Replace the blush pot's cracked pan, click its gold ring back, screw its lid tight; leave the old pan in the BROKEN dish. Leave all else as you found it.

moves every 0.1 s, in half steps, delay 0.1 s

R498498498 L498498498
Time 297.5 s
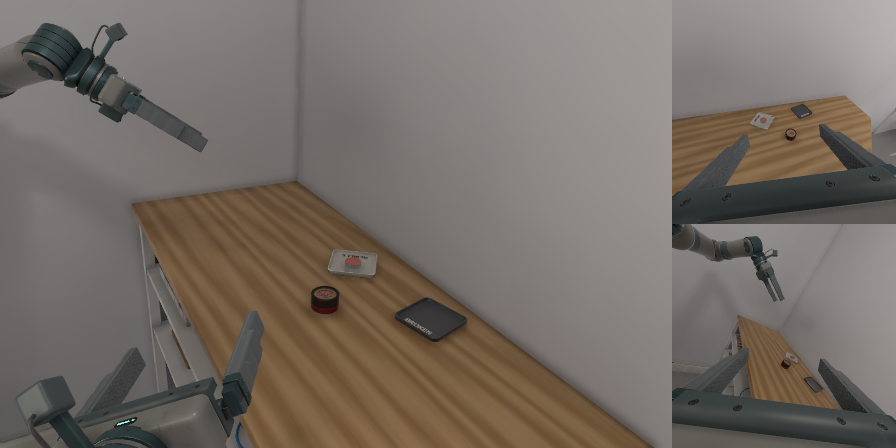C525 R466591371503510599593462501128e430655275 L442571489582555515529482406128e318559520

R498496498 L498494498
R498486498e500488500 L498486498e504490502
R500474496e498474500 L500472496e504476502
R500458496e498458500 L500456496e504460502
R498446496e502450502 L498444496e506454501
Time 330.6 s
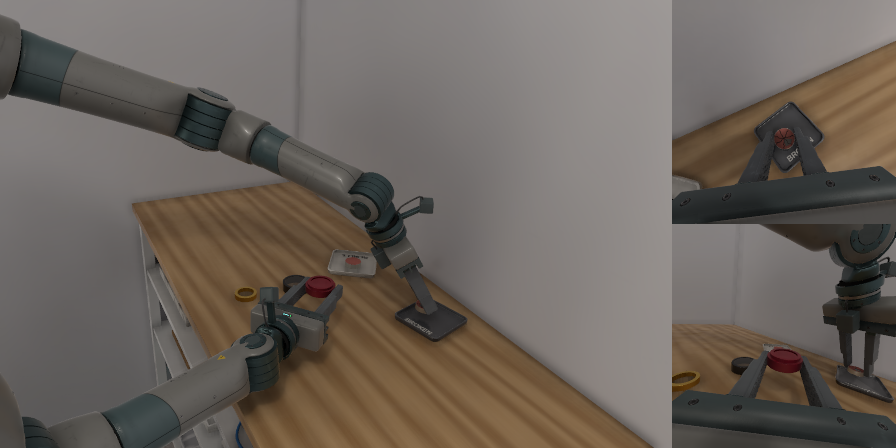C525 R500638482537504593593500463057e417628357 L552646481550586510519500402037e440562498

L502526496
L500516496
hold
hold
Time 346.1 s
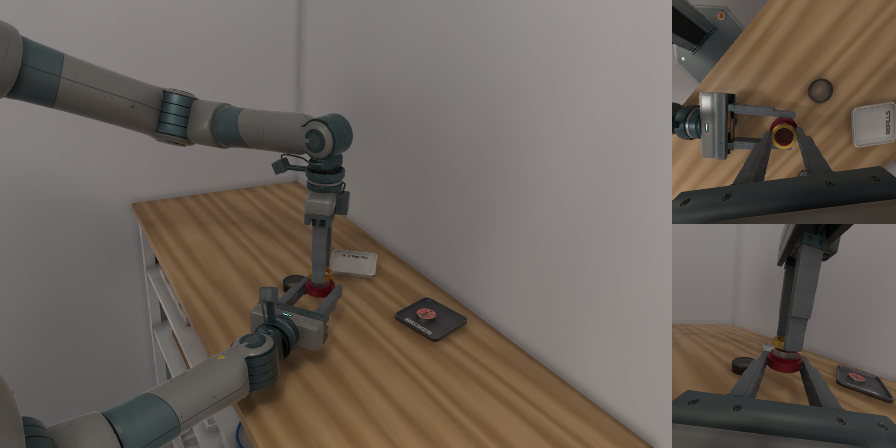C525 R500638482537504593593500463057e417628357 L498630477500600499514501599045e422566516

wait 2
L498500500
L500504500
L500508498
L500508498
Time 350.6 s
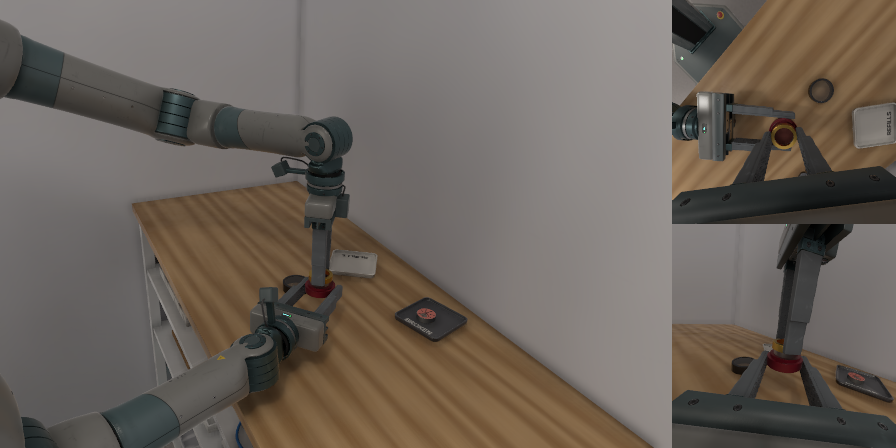C525 R500639482537504593593500463057e417628357 L498631477500600500514500599045e422566516

hold
hold
hold
L500498498
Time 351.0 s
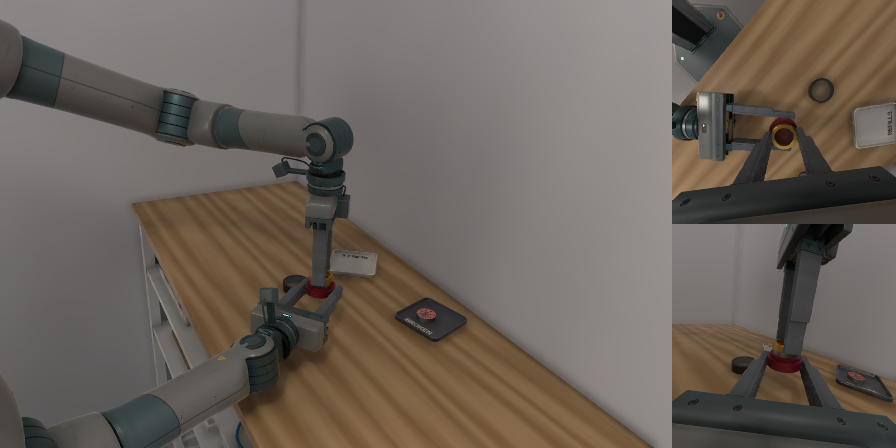C525 R500639482537504593593500463057e417628357 L498631477499600500514500599045e423566515

L498494498
L498490496
L498490496
R498498498500502500500 L498492496
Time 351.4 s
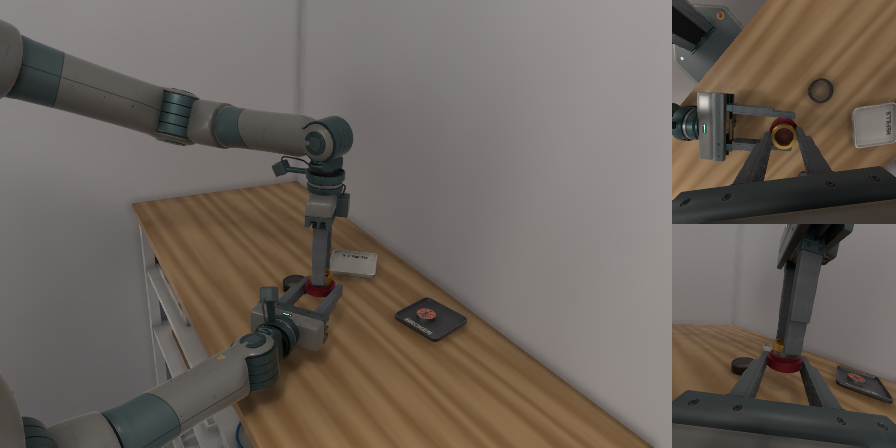C525 R500638482537504593593500463057e417628357 L498631477500600500514500599045e423566516

hold
hold
R500498496
hold
hold
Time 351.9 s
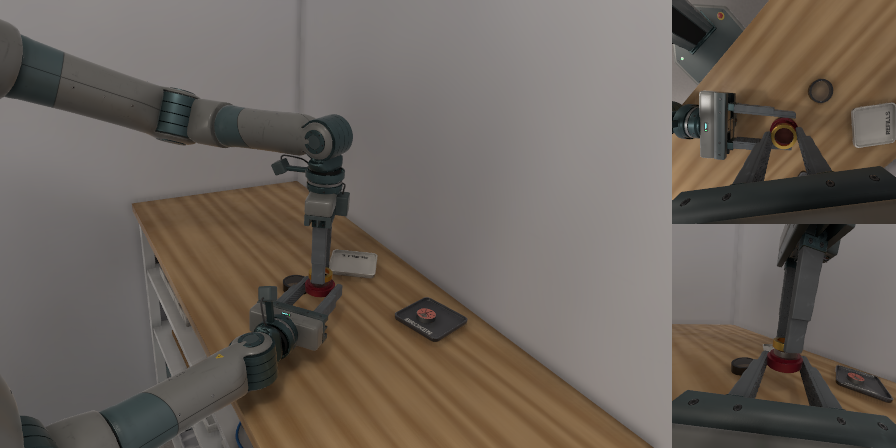C525 R500638482538504592592500462057e416628357 L498630477500600500514500599045e423566516

L498500498
L498502498
L498506498
L498506498
L498504498
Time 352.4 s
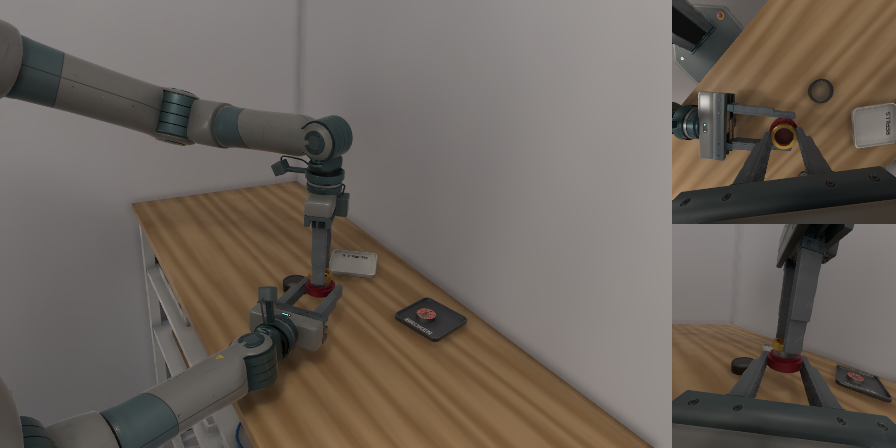C525 R500638482538504592592500462057e416628357 L498631477500600500514500599045e422566516

hold
hold
hold
L500502498
L500506496500500500510
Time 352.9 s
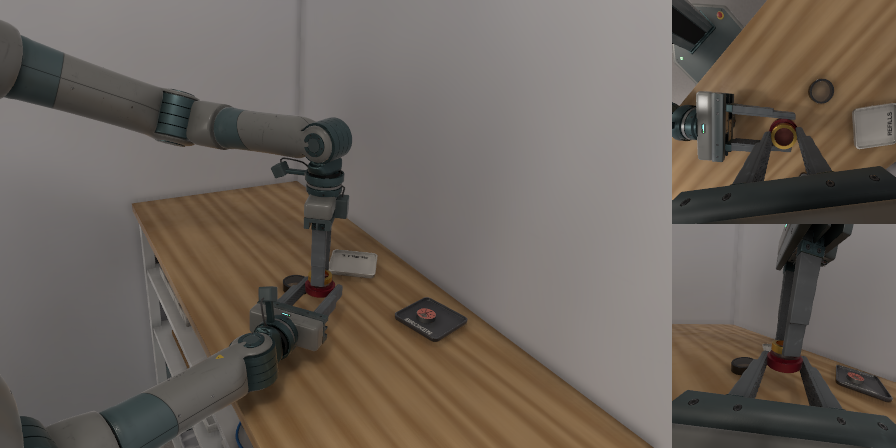C525 R500638482538504592592500462057e416628357 L498631477500600500514500599045e422567516

L500506496500500500507
L498500496
L498486498
L498476498
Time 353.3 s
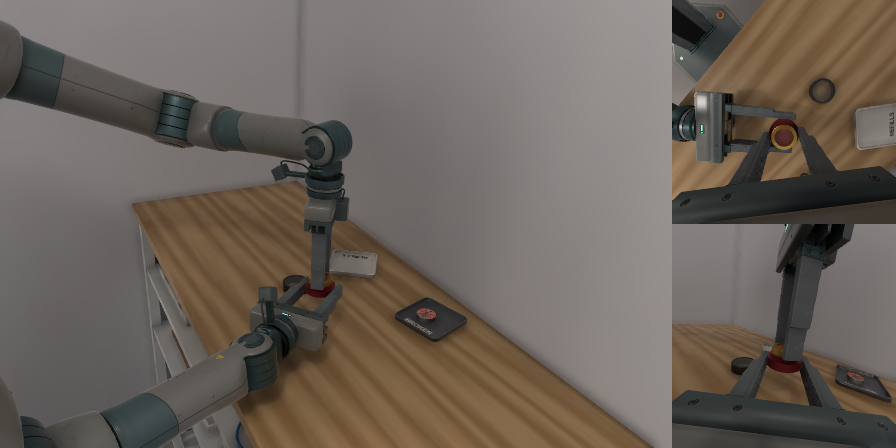C525 R500638482538504592592500462057e416628357 L498632477500600500514500599052e422567515

L500476498
hold
hold
hold
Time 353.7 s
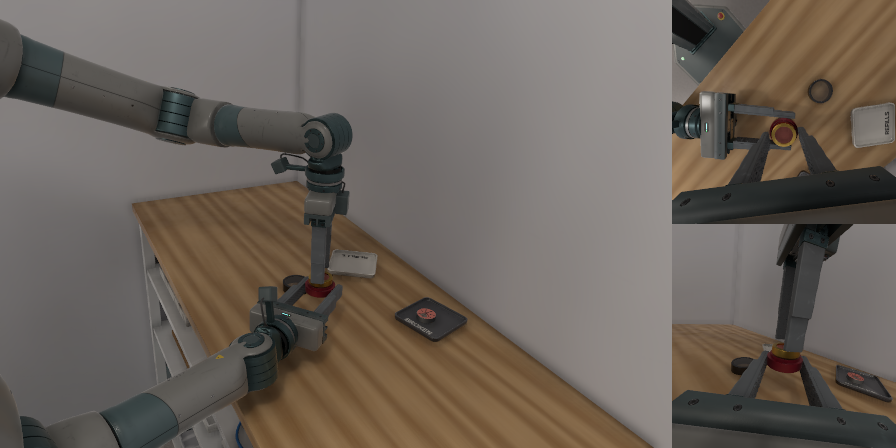C525 R500638482538504592592500462057e416628357 L498629477500600500514500599052e422566516

L498498498500500500483
hold
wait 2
L500504498
L500514498
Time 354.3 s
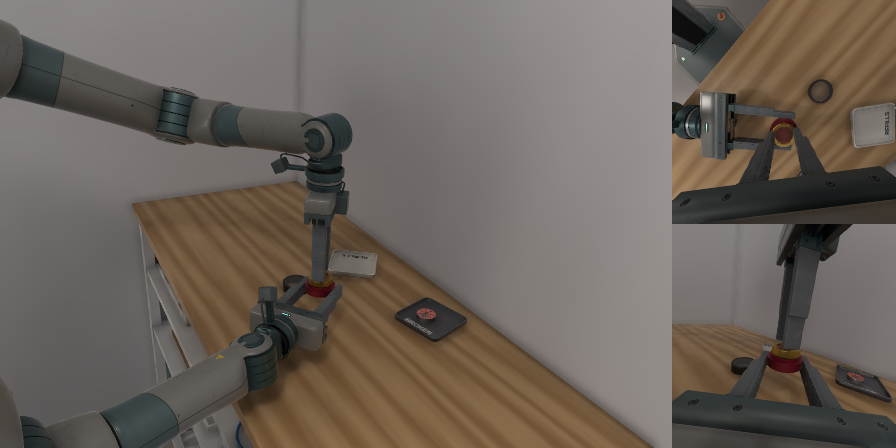C525 R500638482538504592592500462057e416628357 L498629477500600500514500599035e422566516

L500524496
L498528496
L498532498
L498538498
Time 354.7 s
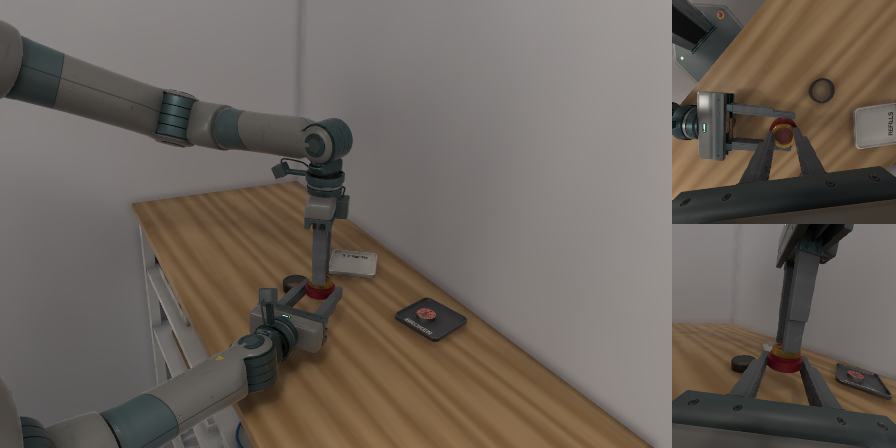C525 R500640481538505592592500462057e416628357 L498632477500600500514501599035e422567515

L496538500
L496532500
hold
hold
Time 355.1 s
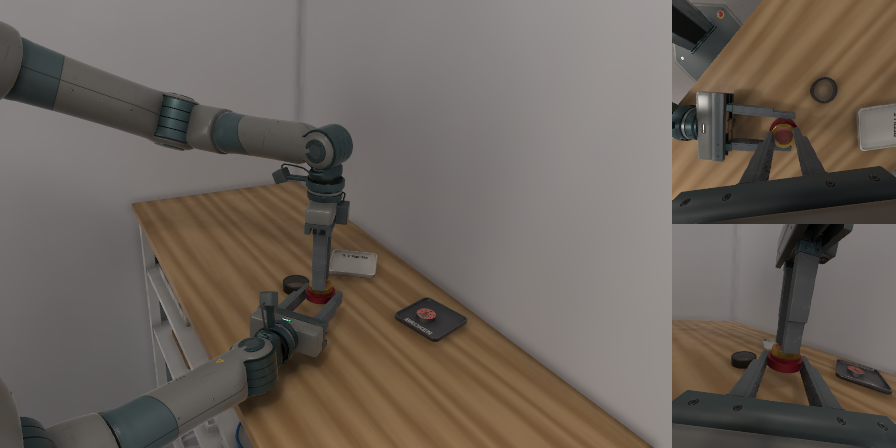C525 R500642481538506592592501461057e416628357 L498634477499600499514501599035e422568515

L496502500
L496482502502496500509
R498472502 L491464513502484500500
L485458526502466500522
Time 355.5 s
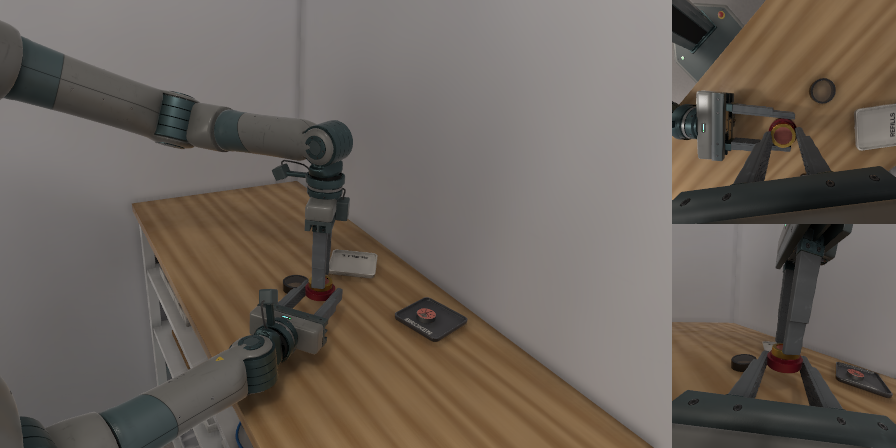C525 R500639482538504592592500462057e416628357 L498632477499600499513501599044e422568515

L473466551502434498500e467492532
L463480570502406498515e452500537
L455492585500388500500
L455498587500384500500
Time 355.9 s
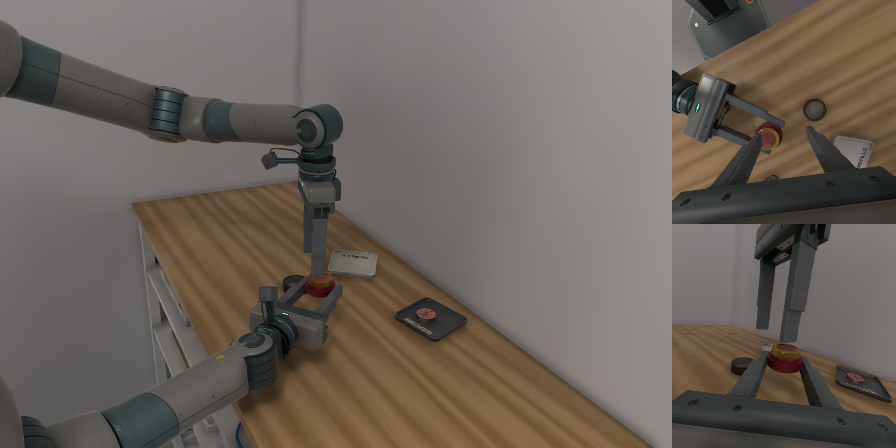C525 R500638482538504592592500462057e416628357 L493627487500600500471500596081e417566520

L458508581500384500500
L463522570500392502500
L473550551500424502500
L481576532
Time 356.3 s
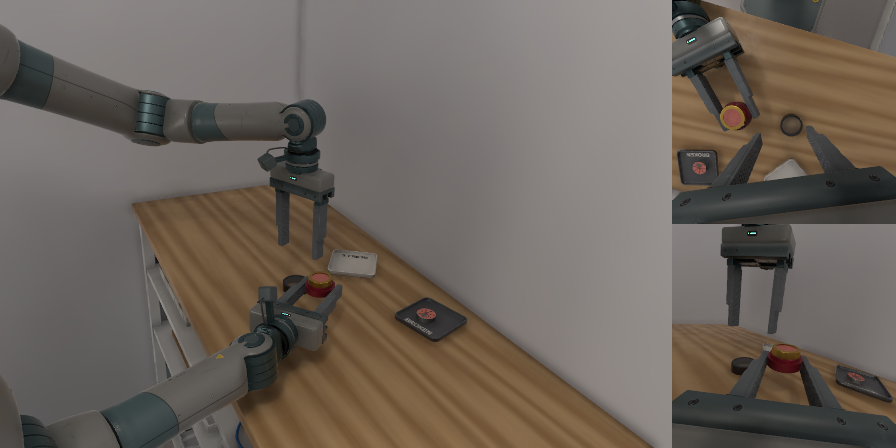C525 R500638482538504592592500462057e416628357 L486630501500600499417500555081e406570525

L491580513
L496568504
L500542498
L500524498
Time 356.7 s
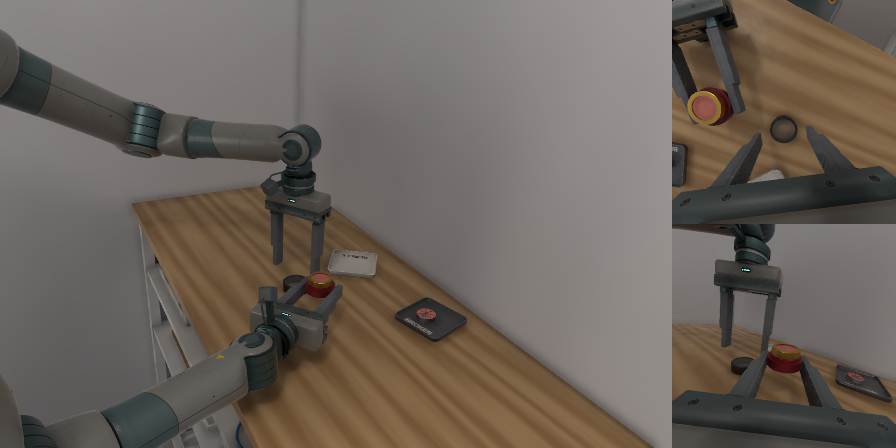C525 R500638482538504592592500462057e416628357 L485643505499600499412500547081e402576524

hold
L498502498
hold
hold
L498516496e502502498
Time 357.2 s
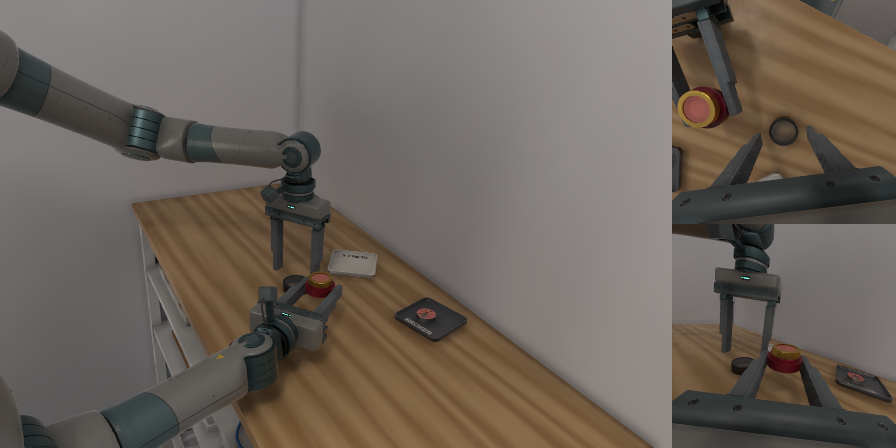C525 R500638482538504592592500462057e416628357 L485646505500600499412500547081e402577523

L498534496502500500495
L498542496
L500536496
L500522498
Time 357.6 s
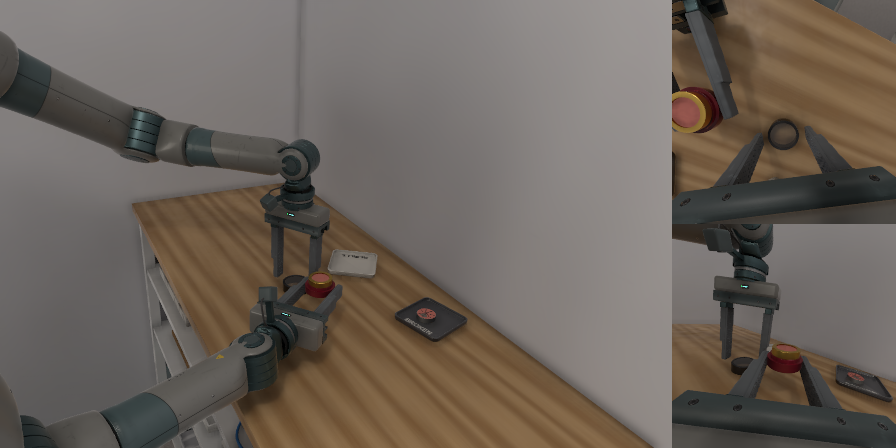C525 R500638482538504592592500462057e416628357 L485650504500600500412500547076e402578522

hold
hold
hold
L498496496500500500460
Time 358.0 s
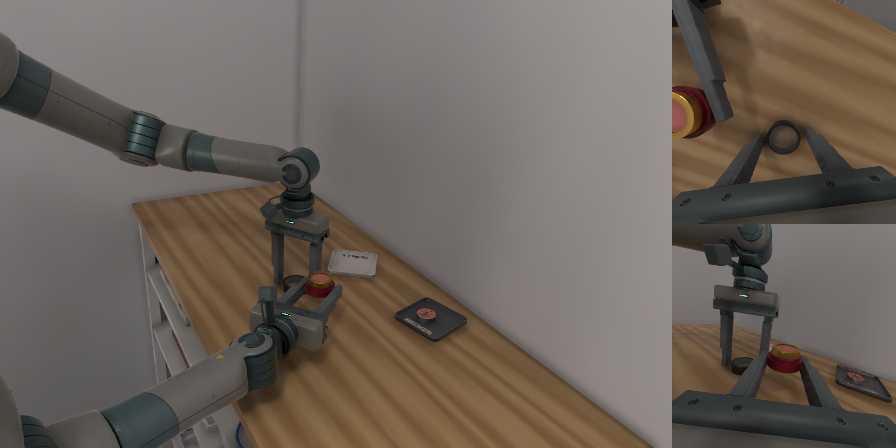C525 R500638482538504592592500462057e416628357 L485654504500600500412500547076e402580522

L498496496500500500460
L500498498500500500460
L500498498500500500490
L500498498500500500490
L500498498500500500490
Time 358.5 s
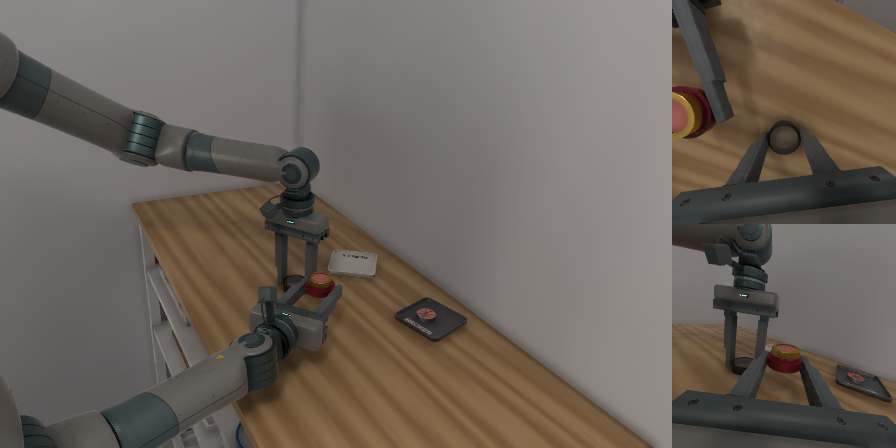C525 R500638482538504592592500462057e416628357 L485653504500600500412500547057e402580522

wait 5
L498476496
L498450496
L500412498
L500390496500498500500
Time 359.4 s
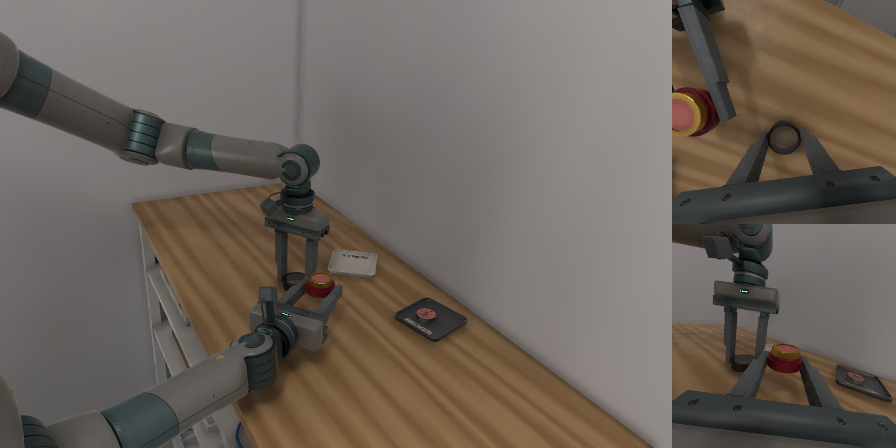C525 R500638482538504592592500462057e416628357 L485650504500600500412500547057e402579522

L507386487500492500500e520456516
L511402473500480500500
L520430458500448500500
L526456443500414500500
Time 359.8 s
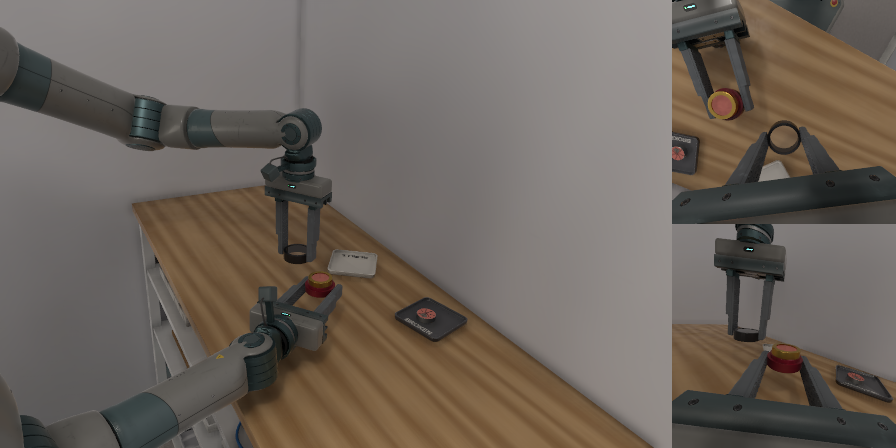C525 R500638482538504592592500462057e416628357 L486632503500600500410500543057e404572525

L533480428500392500500
L536492420500384500500
L539496417500382500500e555536434
L538498420500384500500e553534432
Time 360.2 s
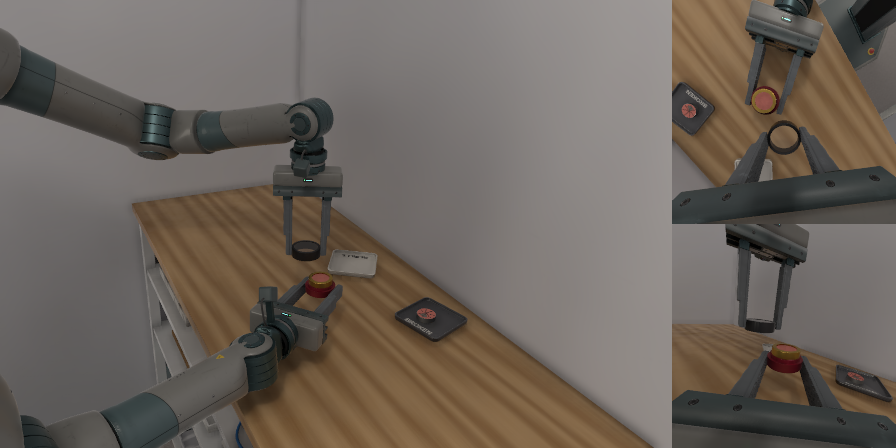C525 R500638482538504592592500462057e416628357 L491627492500600500401500486057e412576518

L533504428500400500500e546530437
L524510443500422500500
L514516466502452498500
L504522483
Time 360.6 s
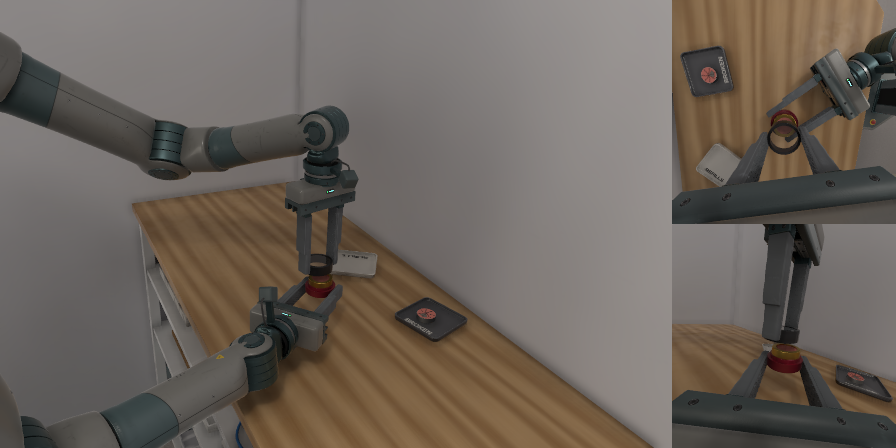C525 R500638482538504592592500462057e416628357 L497627479500600500428499431057e420582507

L499524494
L498522498
L500514498
L500506498500500500500
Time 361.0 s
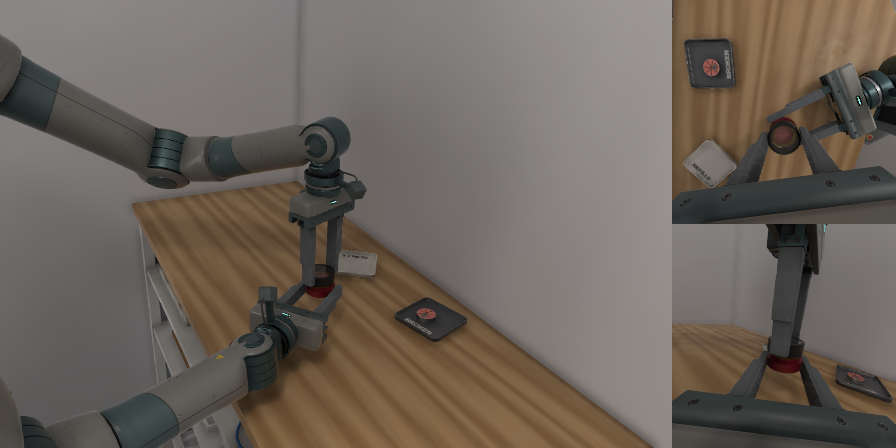C525 R500638482538504592592500462057e416628357 L498632477501600500435501424057e420584504

L498502498
hold
hold
R500496498500494500500 L498498498500544502500
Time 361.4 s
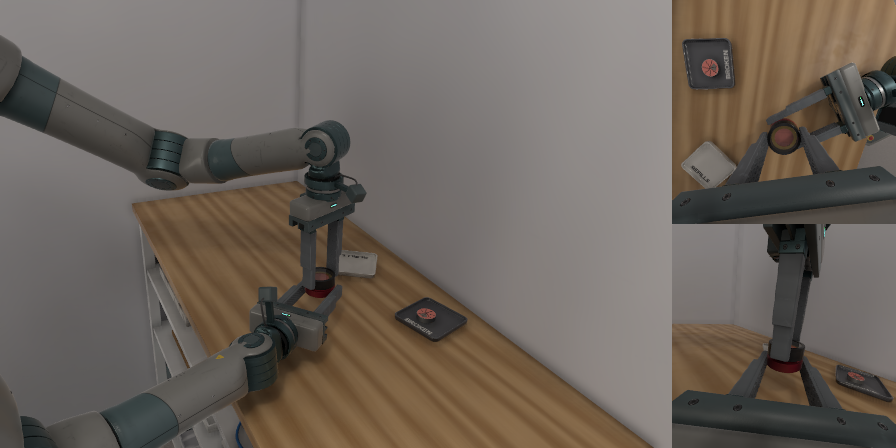C525 R500639482538504592592500462057e416628357 L498633477501600500435501424057e420585504

R498496498500488500500 L498498498500588502500
R498496498500484500500 L498498498500618502500
R498496498502482500500 L498498498500626502500e507458529
R496496498502482500500 L498498498500630500500
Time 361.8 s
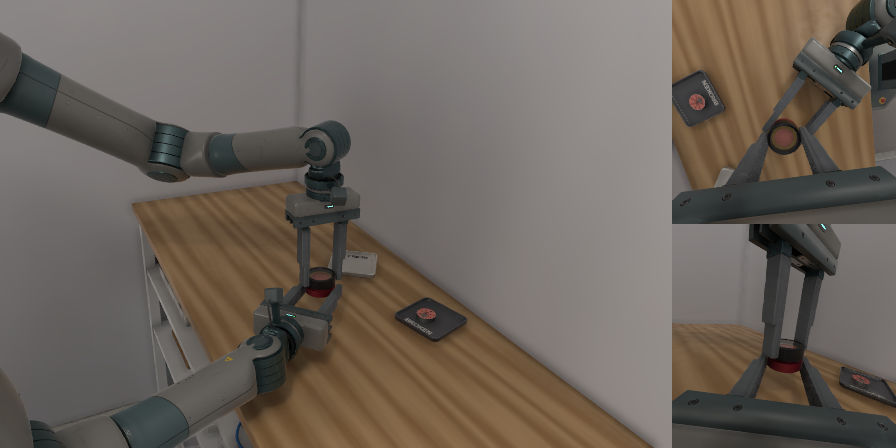C525 R500639482531504595595500468057e420628356 L498633477501600500406501465057e420582507

R496494498502482498500 L498496500500630500500
R496494496502484500500 L498496498500630502500
R496494496502484500500 L498496498500628502500
R496496496502482500500 L498498498500628502500e512462515
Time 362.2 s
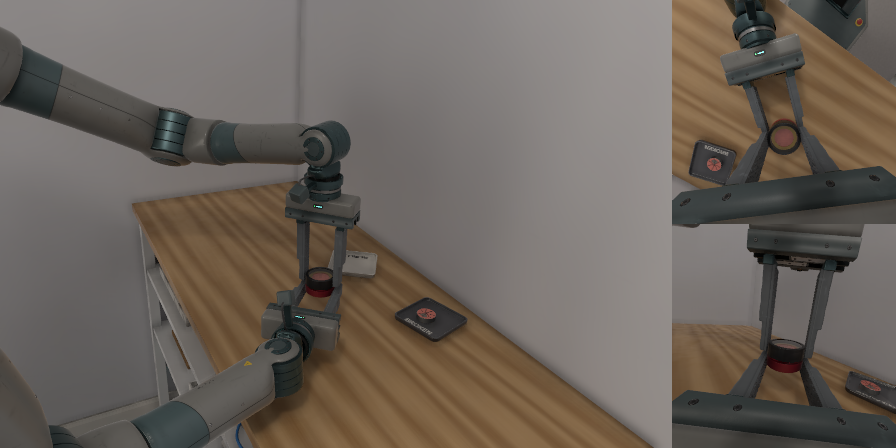C525 R499638482521504598598500479057e427628354 L498633477501600500409501543057e420575511

R496496496500482498500 L498498498500628500500
R496494498500482498500 L500496500500628500500
R494496499502484498500 L498498498500628502500
R494496499502484500500 L498498498500628502500
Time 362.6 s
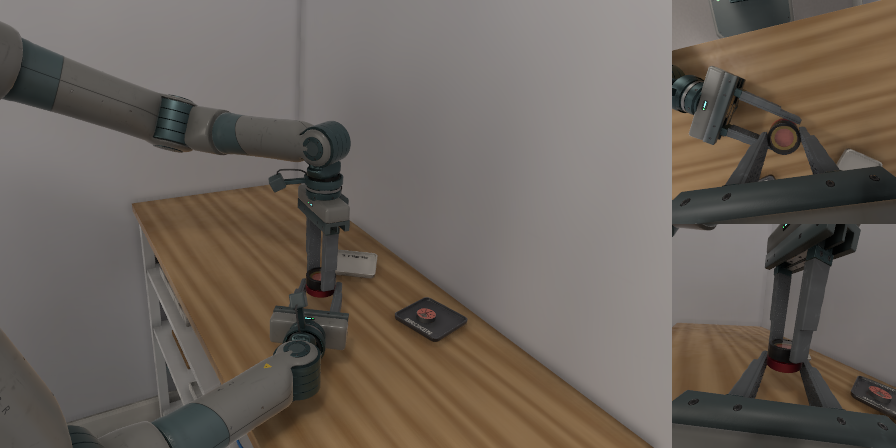C525 R499638482510504599599500490057e433626353 L498633477501600500466500594057e421569515

R494496497502482500500 L498498498500630502500
R494494499500482498500 L500496498500630500500e515468506
R496494498500482498500 L500496498500628500500
R494496499502482498500 L500498496500628500500
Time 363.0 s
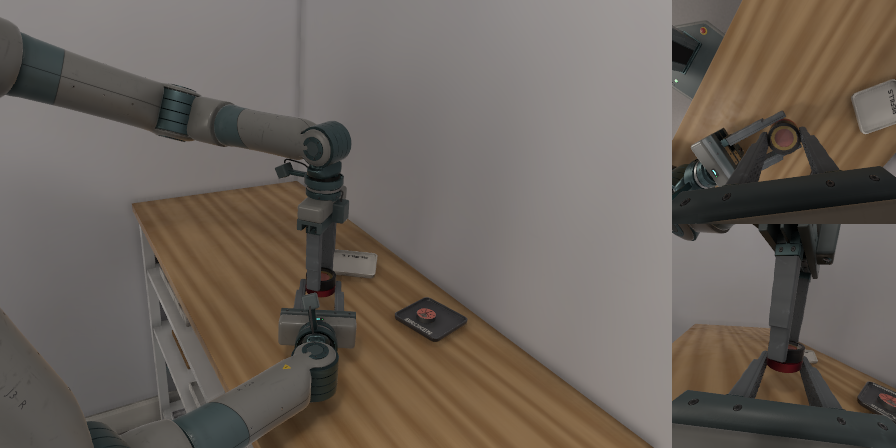C525 R498638482500504600600500500057e439625353 L498633477500600500543500590057e422564517

R494496499502482498500 L500498496500628502500
R494496499500482500500 L500498496500630502500
R494496499500484498500 L500496496498628502500
R496496500500484498500 L498498496498628502500e510474503
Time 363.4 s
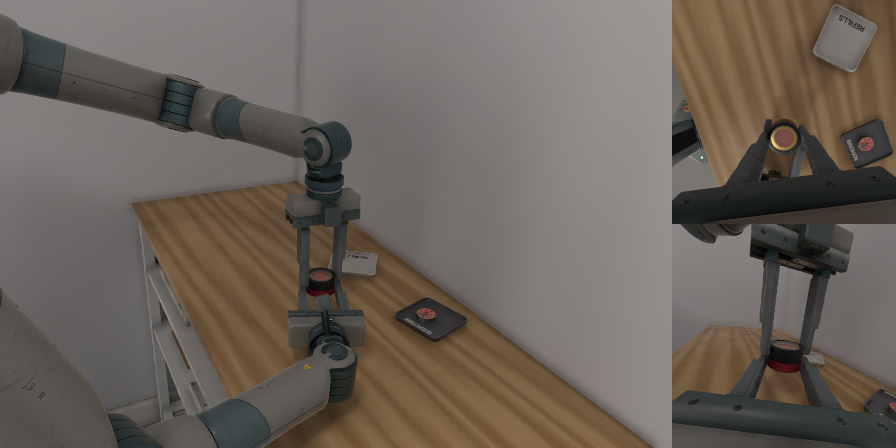C525 R498638482489503599599501511057e445622354 L498633477500600501594500533057e424560518

R496496500500482498500 L498498496498628500500
R496496498500482498500 L498498496500630500500
R496496498500482498500 L498496496500630502500
R496498498500484500500 L498498496500630502500
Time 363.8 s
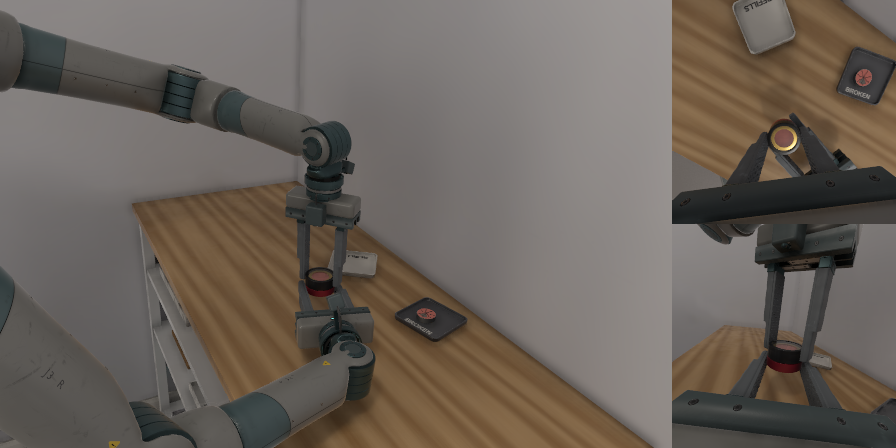C525 R497638482478504598598500522057e452620356 L498633477501600501590500456057e424555519

R498496498500484500500 L498498496500628502500
R498498498500484500500 L498498496498628502500
R498496498500484500500 L498496496498624502500e508480499
R498496498500486500500 L498496498498608502500
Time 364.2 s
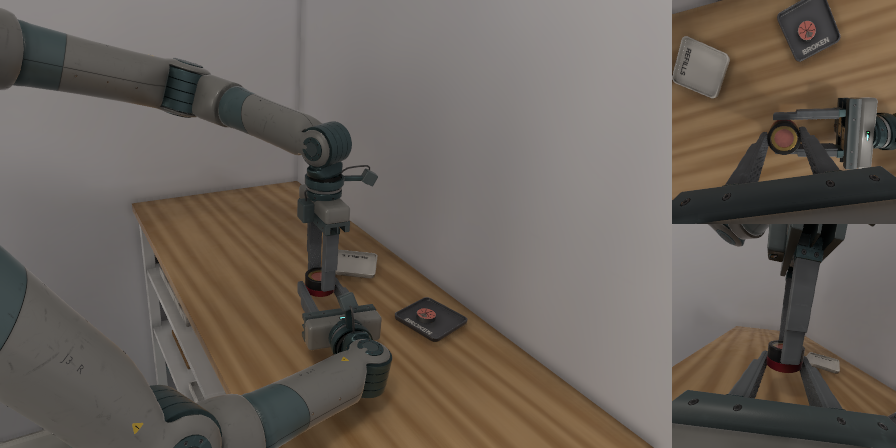C525 R496638482468503595595500532057e457616359 L498633477501600501532501405057e425552519

R500496498500488500500 L496496498498586500500
L496498496498558500500
R496498496 L496498496500538500500
R495498494500492500500 L496498496500526500500
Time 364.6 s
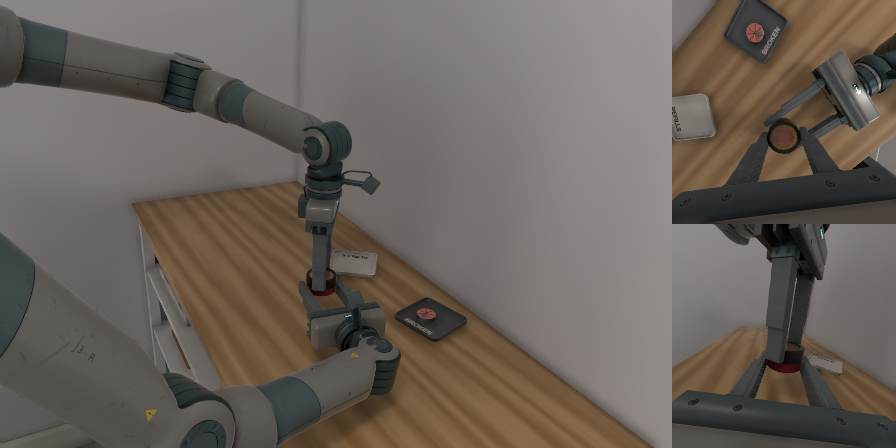C525 R497638482465503594594500535057e461613362 L498633477501600500487500401057e426550520

hold
L498498498500510500500
hold
L498496498500508500500
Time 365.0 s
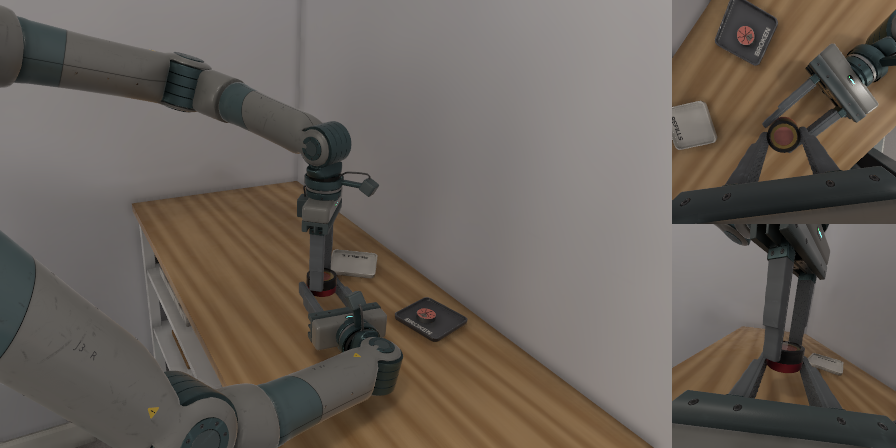C525 R497638482464503593593500536057e461613362 L498633477500600500480500402057e426550520

hold
hold
hold
hold
R494498497500484500500
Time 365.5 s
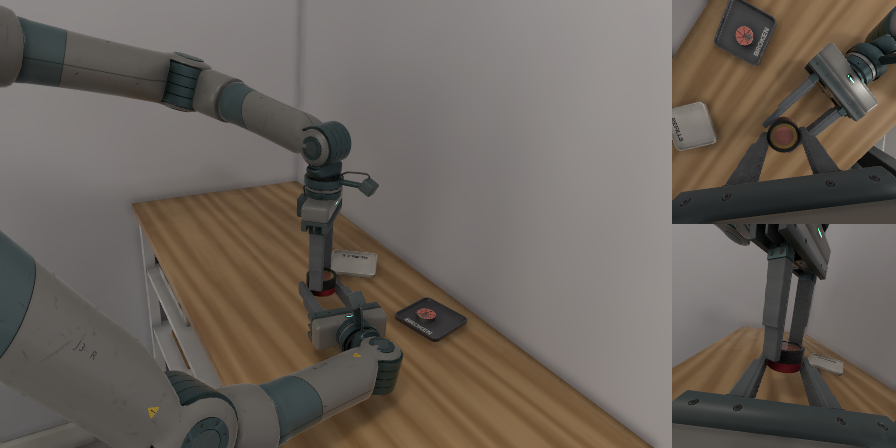C525 R497638482464504593593500536057e461613362 L498633477500600500479500402057e426550520

R492498497500476500500
R494496497
R494496497500486498500
hold
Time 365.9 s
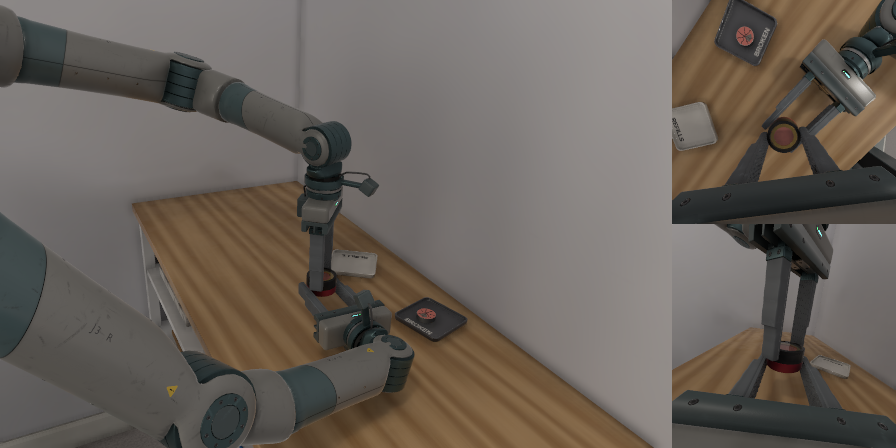C525 R496638482456503590590500544057e466609366 L498633477501600500479500402057e426550520

hold
hold
R496498496500494500500
hold
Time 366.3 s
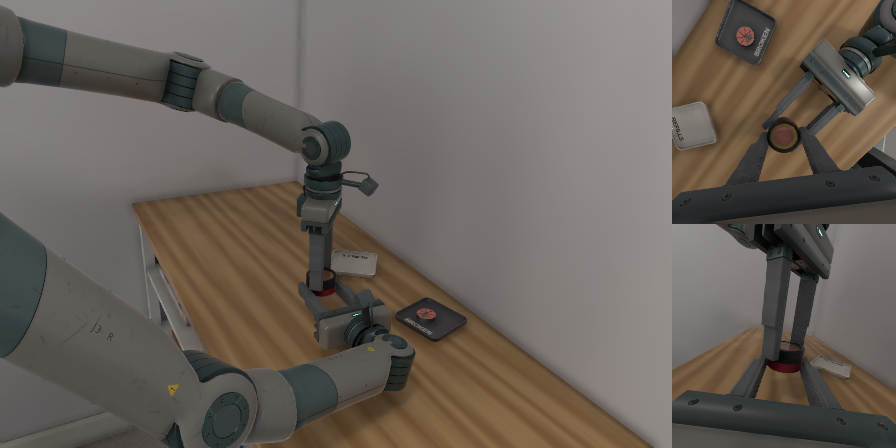C525 R496638482456503590590500544057e466608366 L498633477501600500480500402057e426550520

R496498496500494500526
hold
hold
hold
